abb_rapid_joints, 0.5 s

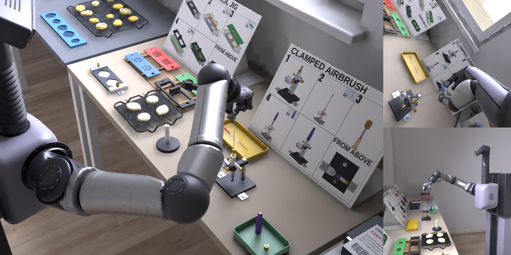R joints 128 69 73 109 -95 -68 35, 519 -220 243, 11 1 -99, 99 13 11, 0, tips 14 31 90, 16 43 92, 5 37 58, -8 35 51. Torso joints 664. Base. Camera -240 -892 972, 53 59 -61, 74 -68 -1
MoveAbsJ [128.5,68.5,73.2,108.9,-94.7,-67.5,35.1], vmax, fine, tool0;
g_MoveTo 0.0;
Set_thumb [14.4,31.4,90.3];
Set_index [16.0,43.4,92.1];
Set_middle [5.1,36.6,57.9];
Set_ring [-8.4,34.9,51.2];
Set_torso [664.1];
Set_base [0.0,0.0,0.0];

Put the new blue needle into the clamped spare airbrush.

MoveAbsJ [128.1,68.8,72.7,109.4,-95.3,-66.9,35.5], vmax, fine, tool0;
g_MoveTo 0.3;
Set_thumb [14.6,33.2,89.6];
Set_index [16.3,41.6,91.2];
Set_middle [5.0,36.6,57.8];
Set_ring [-8.4,34.9,51.1];
